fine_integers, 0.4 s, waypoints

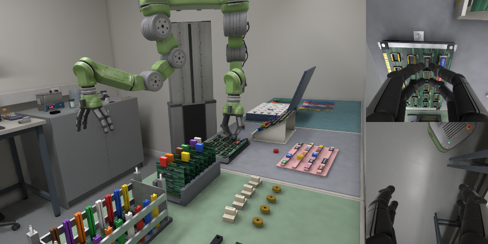R 227 -519 140, 0 0 -100, 57 82 0, 126, tips 18 -74 147, 18 74 147, -18 74 147, -18 -74 147. L 300 82 57, 10 -10 -99, 72 70 0, 6, tips 18 10 147, 18 -12 147, -18 -11 147, -18 11 147. Base. Camera 1348 -353 425, -95 19 -26, 21 98 -6
22739,-51890,14044,-9399,-29939,-16,12610,1842,-7384,14667,1842,7367,14672,-1842,7367,14672,-1842,-7366,14673,29960,8204,5663,11697,27774,-780,632,1812,986,14702,1842,-1246,14687,-1842,-1070,14685,-1842,1062,14678,0,0,0

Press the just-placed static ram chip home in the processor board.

22734,-51890,14044,-9396,-29933,0,12610,1842,-7381,14669,1842,7362,14675,-1842,7362,14675,-1842,-7362,14675,30013,8140,4830,11700,27778,-786,0,1811,284,14610,1842,-330,14605,-1842,-281,14597,-1842,286,14595,0,-6,1
